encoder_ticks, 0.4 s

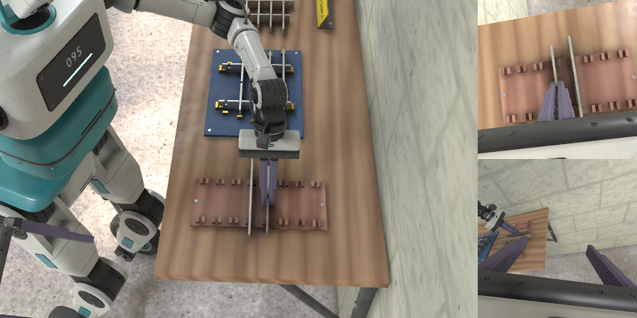R joints -21 46 66 136 -82 87 14, 360 -360 1076, 72 42 -55, 24 -89 -38, 128. L joints 64 28 -67 87 -108 77 -17, 533 58 847, 13 -34 -93, -94 -35 0, 4. Torso joints 351. Base. Camera 781 -628 1921, -26 56 -79, 92 40 -2
1807,2576,2794,3600,1119,3042,2203,128,2772,2370,1282,3043,821,2929,1855,4,351,0,0,2048

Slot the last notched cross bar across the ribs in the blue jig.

1807,2576,2794,3600,1119,3043,2202,128,2791,2374,1290,3056,835,2951,1865,0,351,0,0,2048
